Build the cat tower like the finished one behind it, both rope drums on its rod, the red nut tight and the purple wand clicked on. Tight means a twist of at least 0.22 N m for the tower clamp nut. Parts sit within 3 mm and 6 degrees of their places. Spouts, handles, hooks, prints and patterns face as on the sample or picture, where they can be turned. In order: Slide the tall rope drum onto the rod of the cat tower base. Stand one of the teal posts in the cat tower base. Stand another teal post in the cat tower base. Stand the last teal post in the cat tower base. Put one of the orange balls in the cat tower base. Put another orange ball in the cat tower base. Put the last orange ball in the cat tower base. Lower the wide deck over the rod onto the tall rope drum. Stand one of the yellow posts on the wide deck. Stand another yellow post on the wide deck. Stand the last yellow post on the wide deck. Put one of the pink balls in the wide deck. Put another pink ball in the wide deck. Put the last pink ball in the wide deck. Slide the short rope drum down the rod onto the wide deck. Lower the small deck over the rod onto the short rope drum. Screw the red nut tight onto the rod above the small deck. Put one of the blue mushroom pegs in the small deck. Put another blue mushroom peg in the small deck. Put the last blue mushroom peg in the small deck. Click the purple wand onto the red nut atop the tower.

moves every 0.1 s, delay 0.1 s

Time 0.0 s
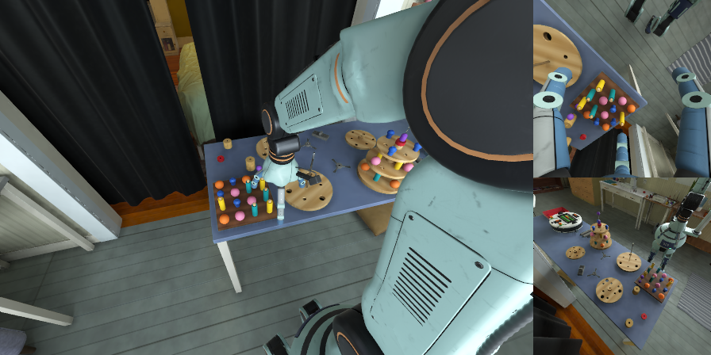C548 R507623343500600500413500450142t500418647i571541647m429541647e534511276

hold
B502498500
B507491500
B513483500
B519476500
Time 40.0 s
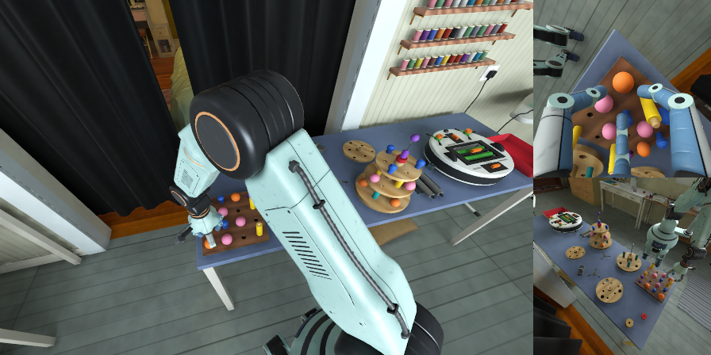C548 R450670336500600501459499591049t500468646i528516646m472516647e493538303

R497502498
hold
hold
R501506500
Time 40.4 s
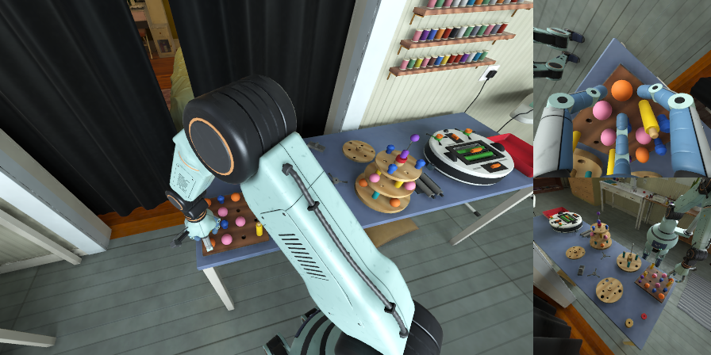C548 R448671334500600500458500591049t500468646i528516646m472516647e491540303

R501512500500500501500
R500514500
R500514500
R500512500
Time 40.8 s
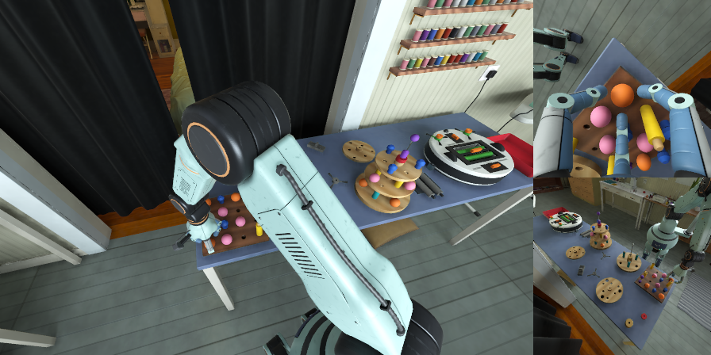C548 R448676334499600500458499591049t500468646i528516646m472516647e490542304

R500510500
R500506501
hold
hold
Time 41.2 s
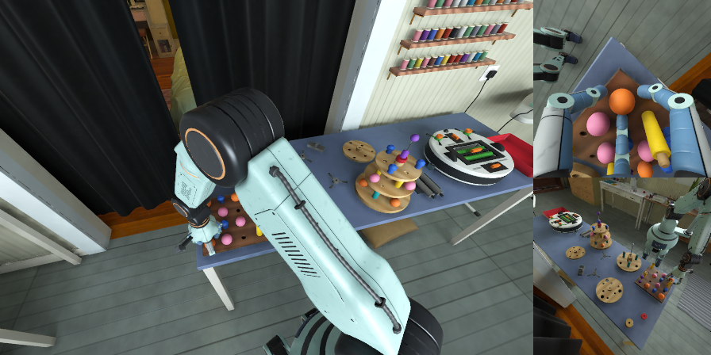C548 R448680334499600500458499591049t500468646i528516646m472516647e488545306

Rt500504500i496498500m505497499
hold
Rt500504500i496498500m505497500
Rt500504500i496498500m504498500
Rt500504500i496498500m504498500
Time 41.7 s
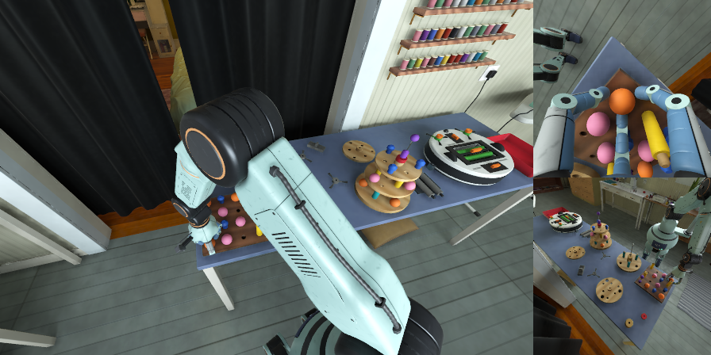C548 R448680334499600500458499591040t500472646i525514646m477513646e488545306

Rt500504500i496498500m504498500
Rt500499500i496497500m500500501
Rt500503499i496497498m505497498
Rt500508497i491494496m510494495
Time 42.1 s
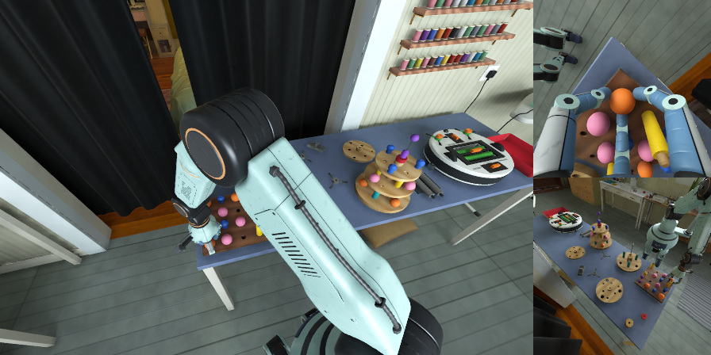C548 R448680334499600500458499591036t500473647i522513647m478513647e488545306

hold
R500499499
R500492499i491496496
R500482500
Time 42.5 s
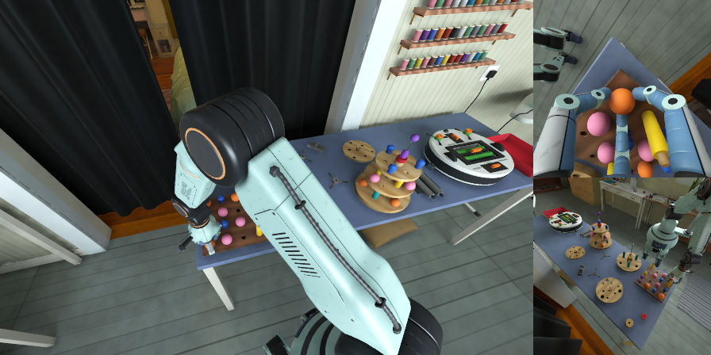C548 R449679334499600500458500591033t500475646i522512646m479512646e488545306

R500469501500501500500
R502458501500502500500
R510453502500503500500
R519454505500503499500t500509497i490494496m510494496
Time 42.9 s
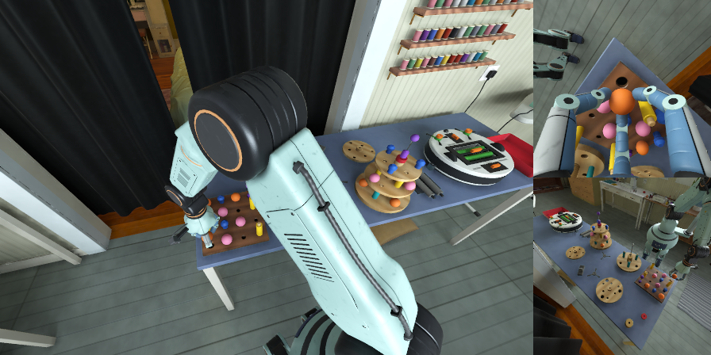C548 R449664334499600501460499592033t500475646i521513646m479512646e494537301

R532463509500503499500t500510496i489493495m511493495
R542476511500503499500t500511496i488493495m513492495
R548489513500503500500
R551497514500503500500m512492494
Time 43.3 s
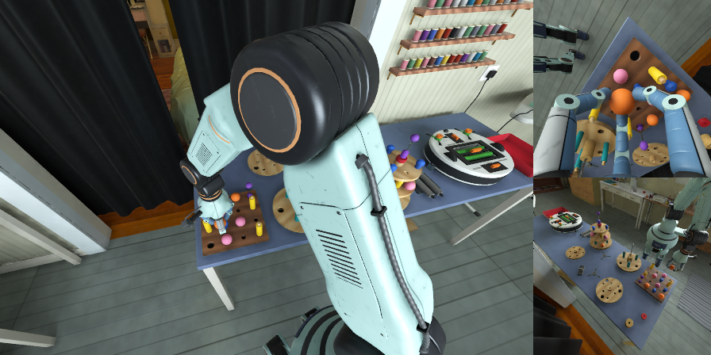C548 R464650338499600501464499593033t500475646i521512646m479512646e507526296

R552501514500503499500
R552502514500503499500
R551502514500503499500
R551503513500503499500
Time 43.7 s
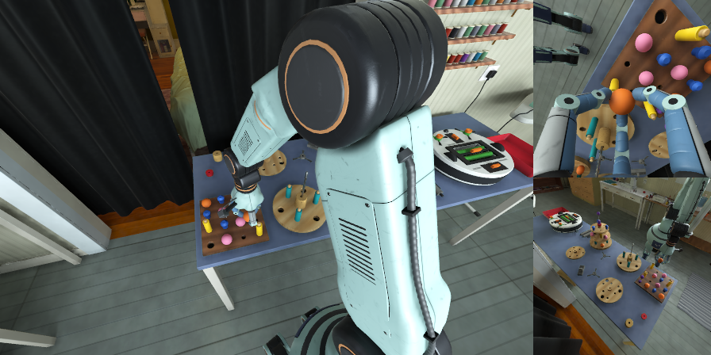C548 R488651344499600501469499595033t500475646i521512646m480512646e517522296

R551503514500503499500
R551502514500503499500
R551502514500503499500
R551502514500503499500
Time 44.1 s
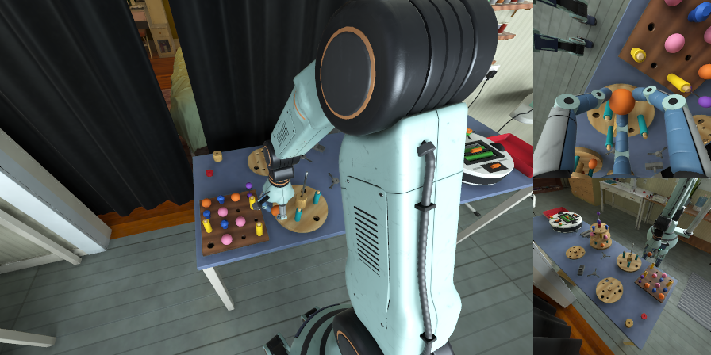C548 R510652350499600501473499596033t500475646i521512646m480512646e526521298

R552503514500504499500
R551505514500503499500
R548511514501503500500
R545520513501503500500
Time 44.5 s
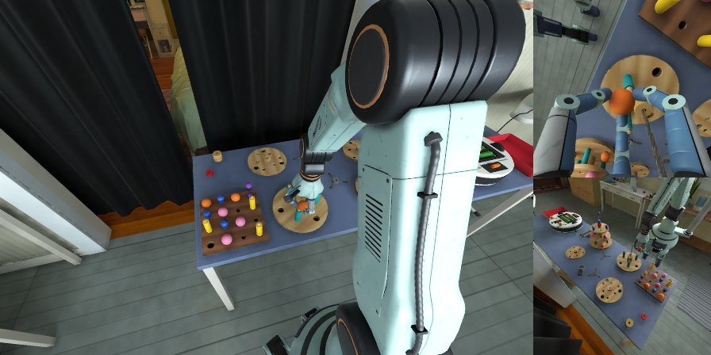C548 R533653356499600500478499597033t500475646i521512646m480512646e533521302

R536532510500503499500
R525540507500503499500
R513537504500502499500
R505528502501502499500
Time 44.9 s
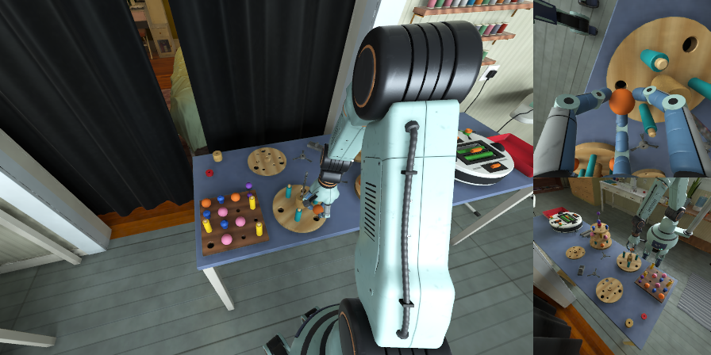C548 R547668360499600500482500598033t500475646i521512646m480512646e540529314

R501515500
hold
hold
hold
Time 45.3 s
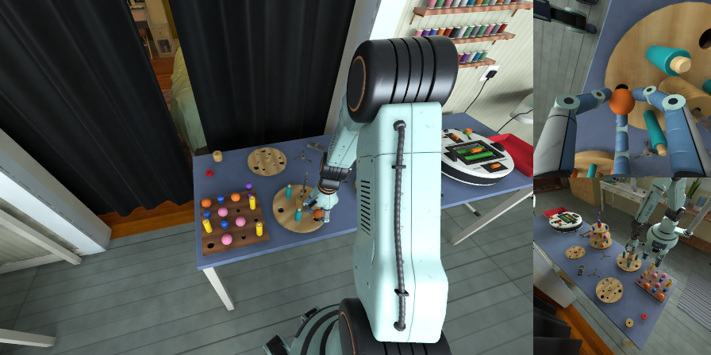C548 R548674360500600501484499599033t500475646i521512646m480512646e541534320

R499505501
R499509501499500500500
R499510500
R500509500
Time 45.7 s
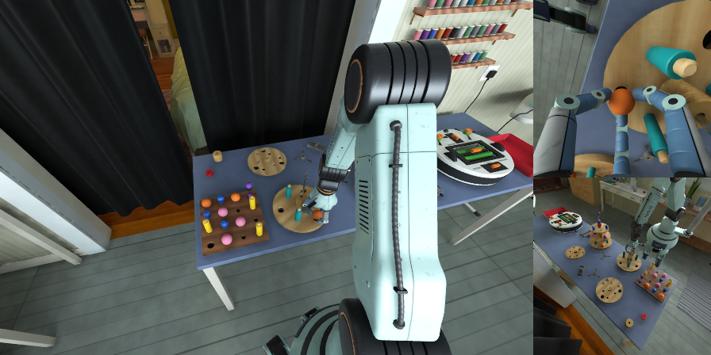C548 R548676360500600500484500599033t500475646i521512646m480512646e541535322

R500506500
hold
hold
Rt500508497i491494496m509494496
Rt500503499i497498499m503498499
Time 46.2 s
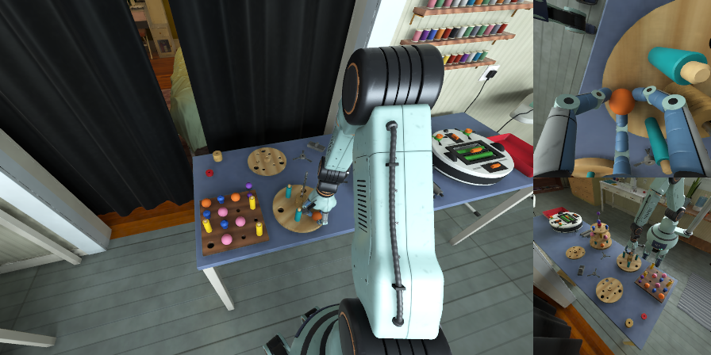C548 R548678360500600500484500599033t500475646i521512646m479512646e541537324

Rt500499500i501501500m499500500
Rt500497500i503502500m497502500
Rt500495500i504502500m496502500
hold
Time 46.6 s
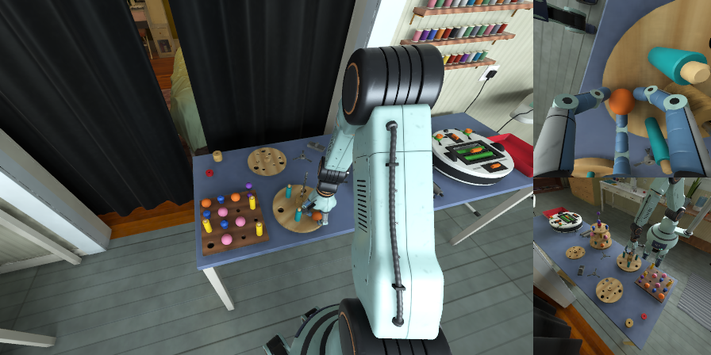C548 R548678360500600500484500599038t500473646i523514646m477513646e541537324

Rm497502500
Ri502501500
R500498500t500499500
R500489500m499501500
R500477500
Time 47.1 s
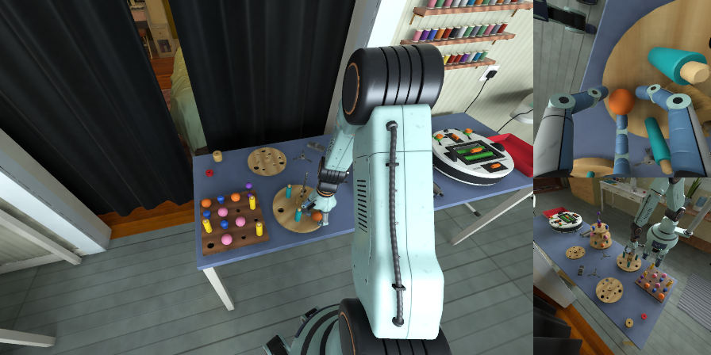C548 R548678360500600500484500599045t500469646i526515646m474515646e541537323

R499463499500497500500
R496454498500493500500
R485457492499492500500
R474464486499492500500t500499500i501501500m499501500
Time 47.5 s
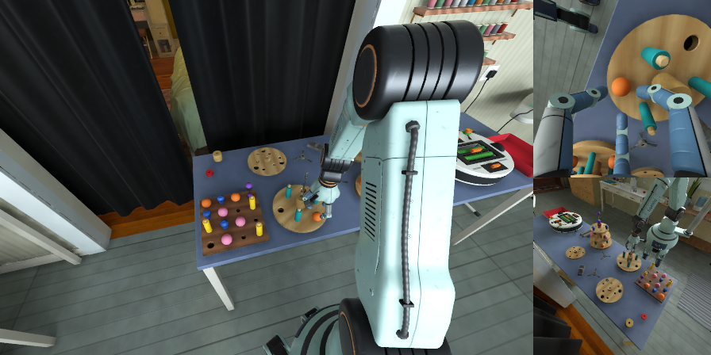C548 R547663360500600501479499598046t500469646i527516646m473515646e540527312

R464478481500492500500
R457492477500491500500
R454500478499491500500
R452503480499492500500
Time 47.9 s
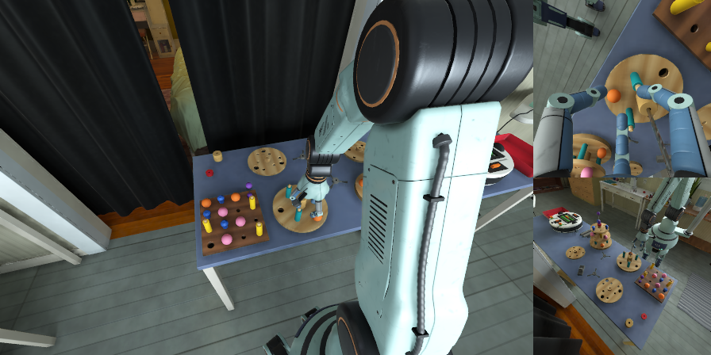C548 R532652352500600501466499594048t500468646i528516646m472516646e534520300

R451504486500492501500
R449504493500492501500
R449503502500492501500
R450503510500492501500
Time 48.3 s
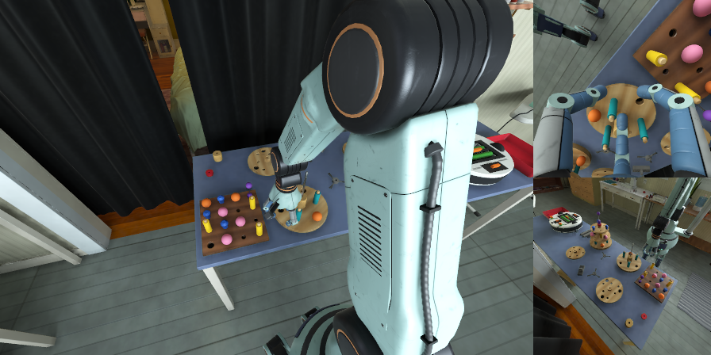C548 R510654346501600501455500589048t500468646i528516646m472516646e526520298

R451504516500491501500
R452504520499492501500
R452504523500492501500
R453504524500492501500
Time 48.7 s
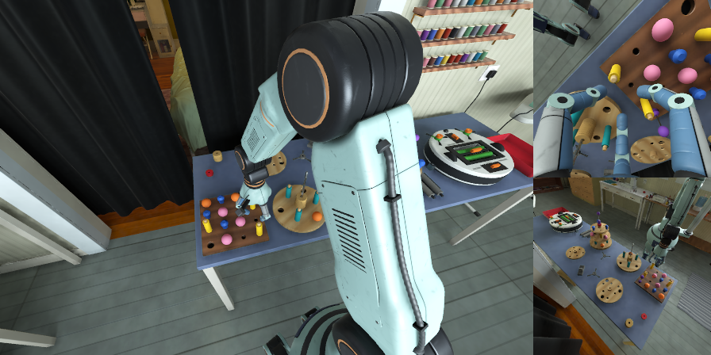C548 R488655352500600500444500583048t500468646i528516646m472516646e516526303

R453503524500491501500
R454503523500491501500
R454503523501492501500
R453504524501492501500
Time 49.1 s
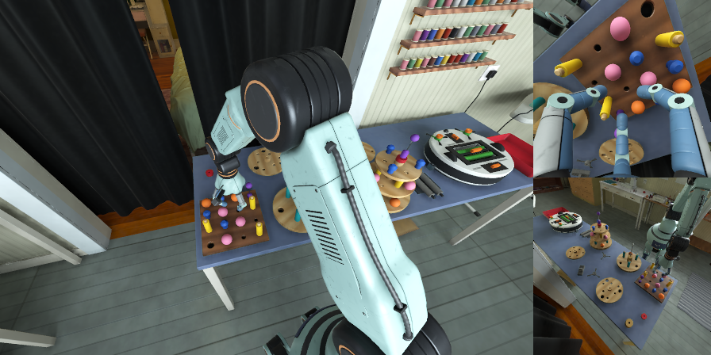C548 R468656363500600499433500575048t500468646i528516646m472516646e506536311

R453504524500492501500
R455507523500492500500
R460517520501492500500
R467527516501492501500
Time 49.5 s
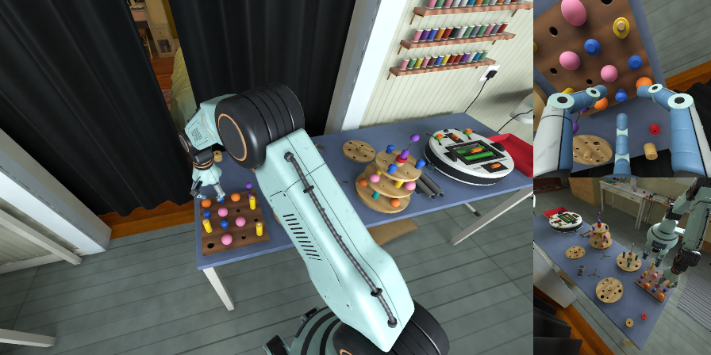C548 R447658373500600499425501566048t500468646i528516646m472516646e495550317

R481529510501494501500
R493525504501496501500
R498514501
R500504500500499501500
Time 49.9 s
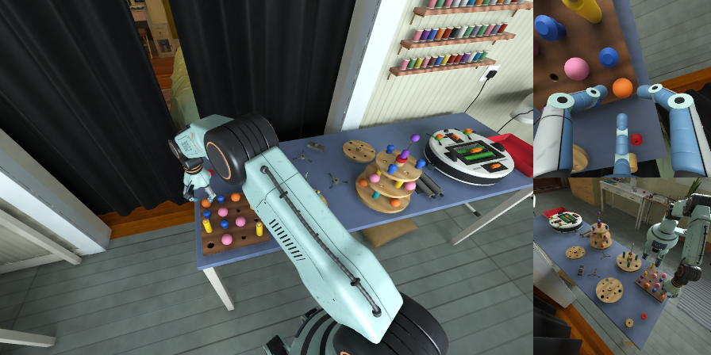C548 R438670378500600500419500558048t500468646i528516646m472516646e488564321

hold
hold
R500506500
R500512500
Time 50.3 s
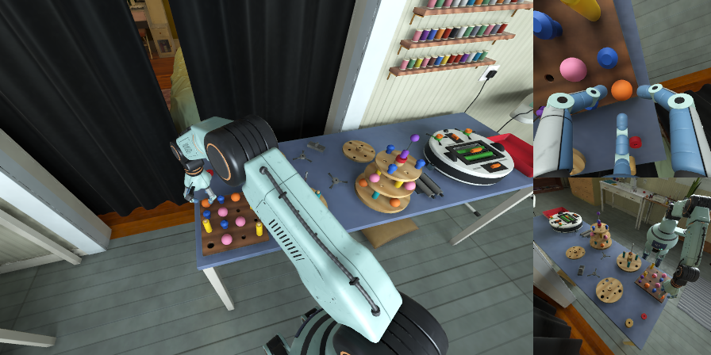C548 R438671378499600500418499558048t500468646i528516646m472516646e488564322

R501514500
R501514500
R500513500
R500511500
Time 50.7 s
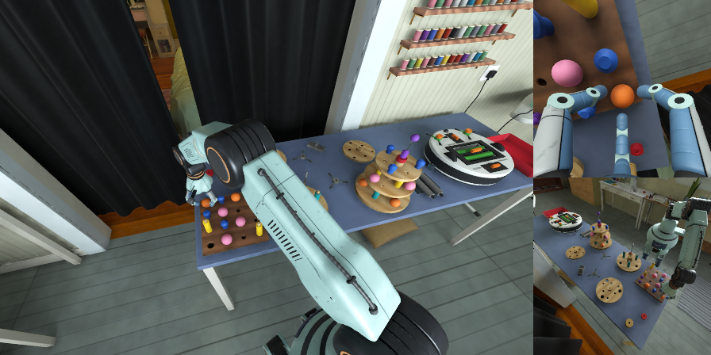C548 R438677378499600500418499558048t500468646i528516646m472516646e487567323

R500506500
hold
hold
Rt500505500i497498500m504497500
hold
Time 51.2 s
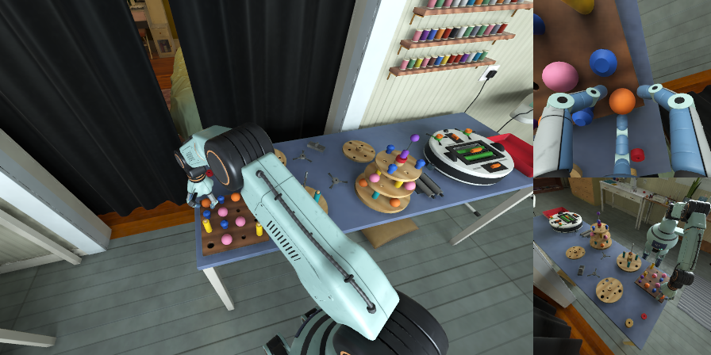C548 R438680378499600500418499558048t500468646i528516646m472516646e486569323

Rt500505500i497498500
Rt500505500i497498500m504498500
Rt500505500i497498500m504498500
Rt500505500i497498500m504498500
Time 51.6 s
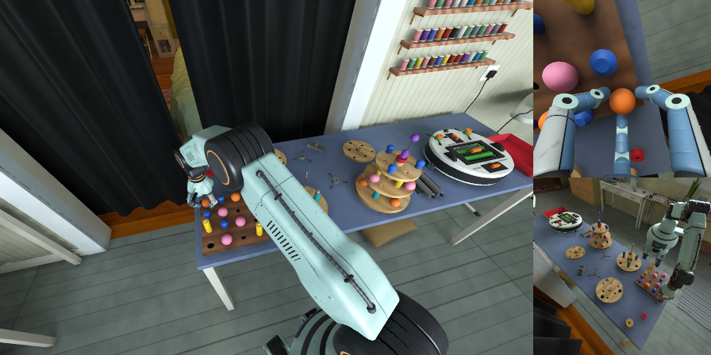C548 R438679378499600500418499558039t500473646i525514646m476513646e486569323

Rt500499500i496498500m501499500
Rt500503499i498499499m503498499
Rt500507497i493496497m508495496
Rt500512495i489494495m513493494
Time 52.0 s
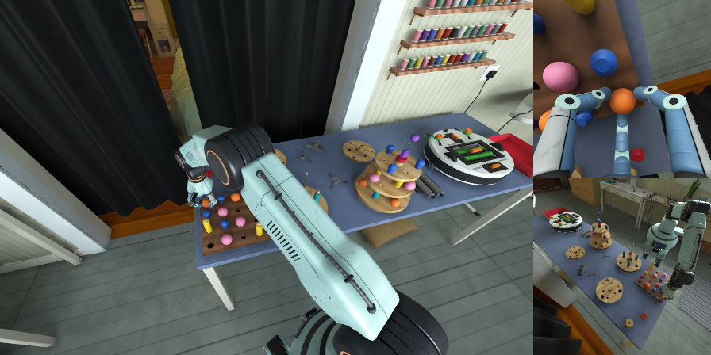C548 R438679378499600500418499558035t500474647i523513647m478513647e486569323

R500499500t500509497i492495497m510495496
R500493500
R501484500500499500500
R504471499500498500500i491494496m509494496
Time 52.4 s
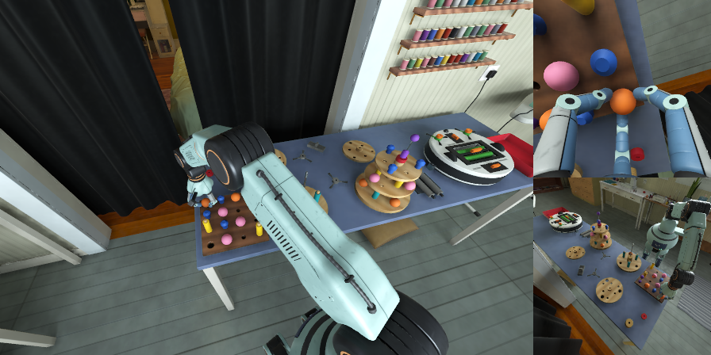C548 R438678378499600500418499558033t500476646i522513646m479513646e487568323

R510462499500497500500
R525464498500495500500
R539472496500495500500
R547480495500495499500
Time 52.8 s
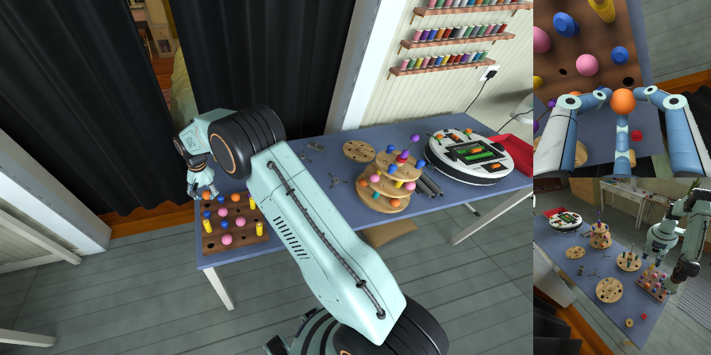C548 R443664377499600500415499553033t500476646i522513646m479513646e492556320

R549484495500495499500t500509496i489494495m511493495
R551486495500495499500t500510496i488493495m512492495
R551487495499496499500t500511495m513491494
R551486495499496500500t500511496i488492495
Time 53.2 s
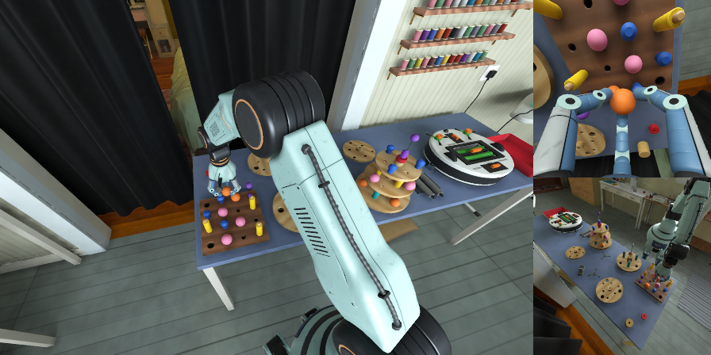C548 R465656375499600501412499547033t500476646i522513646m479512646e504542316

R550486496500495500500
R550486496500495499500
R549488495499495499500
R550492495499495499500
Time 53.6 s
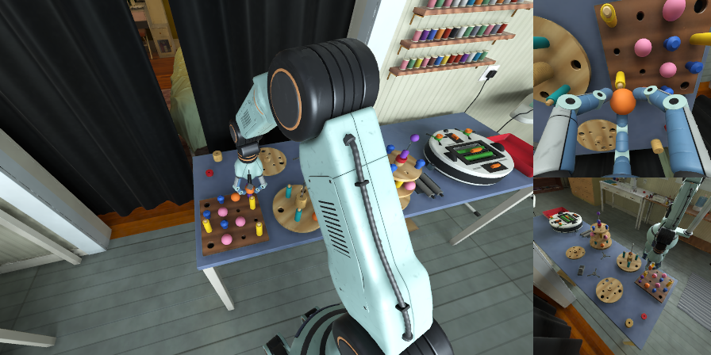C548 R487650373499600501409498541033t500476646i522513646m479512646e516532312

R549499495500496499500
R543515496500496499500
R533531497500495499500
R519543499500495499500
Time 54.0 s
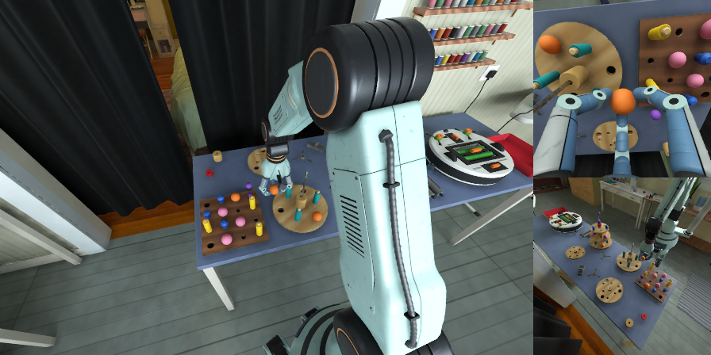C548 R508651371499600501406499534033t500476646i522513646m479512646e524528310

R508548500500496500500
R502540499500496500500
R500527499
R500514500
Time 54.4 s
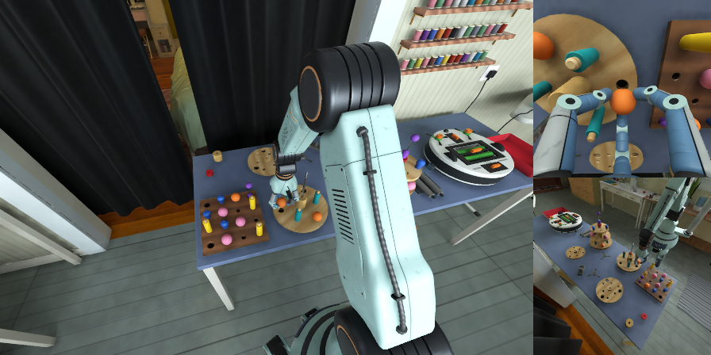C548 R514670370499600500404499527033t500476646i522513646m479512646e524536320

hold
hold
hold
R500505500500499500500
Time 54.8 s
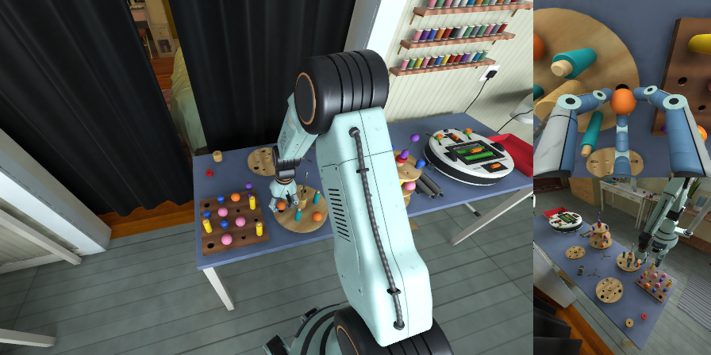C548 R514673370499600501404499527033t500476646i522513646m479512646e524538322

R500510500
R500511500
R500509500
R500505500
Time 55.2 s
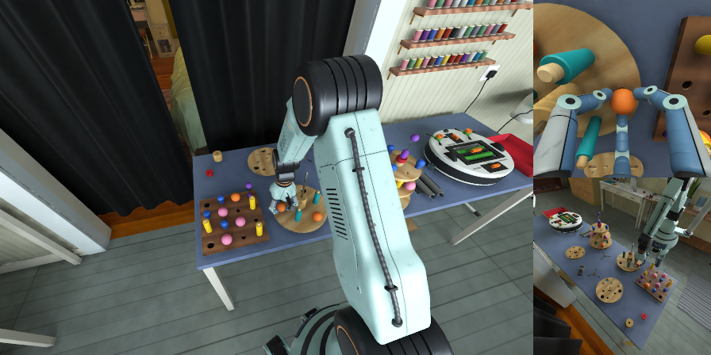C548 R514677370499600500403499526033t500476646i522513646m479512646e523541324

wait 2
Rt500508497i491494496m509494496
Rt500503499i497498499m503498499
Rt500499500i501501500m499501500
Rt500497500i503502500m497502500
Rt500495500i504502500m496502500
Rt500493500i505503500m495503500
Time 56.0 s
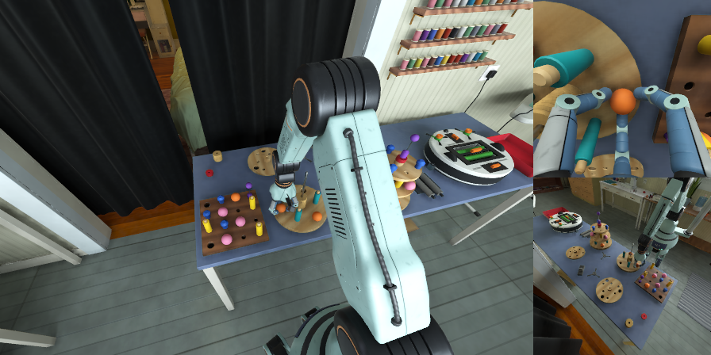C548 R514678370499600501403499526037t500474647i523514646m477513646e523541325

Rt500495500i503501500
Rm498501500
R500498500
R500489500
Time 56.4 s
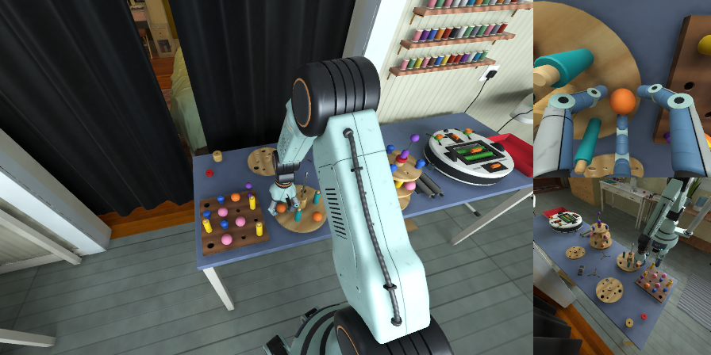C548 R514678370499600501403499526047t500468647i527516646m473516646e523541325

R499477500500501500500
R498466500500507500500
R494461502500514500500
R483466505500517500500
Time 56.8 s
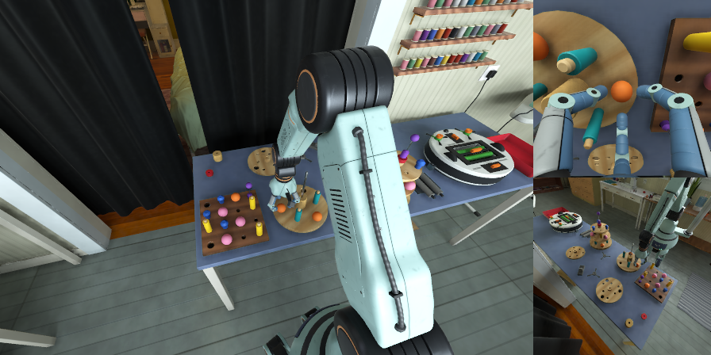C548 R513669370499600501405499530047t500468647i527516646m473516646e524536319

R472475509500518500500t500499500i501501500m499501500
R464484512499519500500
R461491513499518500500
R459494513500518500500
